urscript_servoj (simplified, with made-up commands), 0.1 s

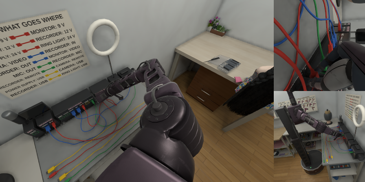R joints 52 59 -95 75 1 11 15, 526 -299 57, 61 -15 -78, 26 97 2, 2, tips 12 29 105, 14 50 106, 5 37 56, -8 35 50, -18 34 45. Torso joints 733. Base. Head -59 52. Camera 89 -68 697, 31 -53 -79, -86 -51 0
servoj([0.9020, 1.0303, -1.6538, 1.3145, 0.0206, 0.1936, 0.2638])
rq_move(249)
set_thumb([0.012, 0.029, 0.105])
set_index([0.014, 0.050, 0.106])
set_middle([0.005, 0.037, 0.056])
set_ring([-0.008, 0.035, 0.050])
set_little([-0.018, 0.034, 0.045])
set_torso([0.733])
set_base([0.000, 0.000, 0.0000])
set_head([-1.0383, 0.9083])

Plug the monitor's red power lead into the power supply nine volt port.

servoj([0.9078, 1.0243, -1.6576, 1.2987, 0.0201, 0.2020, 0.2674])
rq_move(255)
set_thumb([0.013, 0.038, 0.103])
set_index([0.015, 0.042, 0.103])
set_middle([0.005, 0.037, 0.055])
set_base([0.000, 0.000, 0.0001])
